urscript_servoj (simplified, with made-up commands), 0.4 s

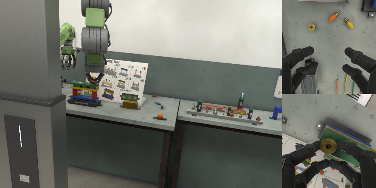R joints -24 -30 67 76 118 150 25, 396 -61 154, 0 0 -100, -45 89 0, 25, tips 19 -21 147, 18 20 147, -18 6 141, -18 -6 142. L joints 0 6 47 63 112 158 111, 546 201 186, 0 0 -100, -100 1 0, 56, tips 18 36 146, 18 -36 146, -18 -36 146, -18 35 146. Torso joints 789. Base. Camera -844 -605 499, 94 18 -30, 22 -97 7
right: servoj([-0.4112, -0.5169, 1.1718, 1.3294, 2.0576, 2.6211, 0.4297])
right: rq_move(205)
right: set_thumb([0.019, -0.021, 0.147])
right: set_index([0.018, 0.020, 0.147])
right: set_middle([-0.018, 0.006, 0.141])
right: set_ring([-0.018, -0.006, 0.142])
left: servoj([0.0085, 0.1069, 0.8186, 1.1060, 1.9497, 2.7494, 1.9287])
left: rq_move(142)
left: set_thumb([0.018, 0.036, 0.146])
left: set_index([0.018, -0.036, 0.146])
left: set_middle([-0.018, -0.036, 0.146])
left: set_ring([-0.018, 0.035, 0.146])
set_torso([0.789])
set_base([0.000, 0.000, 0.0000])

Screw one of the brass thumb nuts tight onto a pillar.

right: servoj([-0.3696, -0.5324, 1.1659, 1.3582, 2.0393, 2.6426, 1.3053])
right: rq_move(234)
right: set_thumb([0.019, -0.004, 0.141])
right: set_index([0.018, -0.001, 0.138])
right: set_middle([-0.018, -0.001, 0.139])
right: set_ring([-0.018, 0.000, 0.139])
left: servoj([0.0090, 0.1069, 0.8200, 1.1049, 1.9489, 2.7505, 1.9272])
left: rq_move(141)
left: set_ring([-0.018, 0.036, 0.146])
set_base([0.000, 0.000, 0.0003])
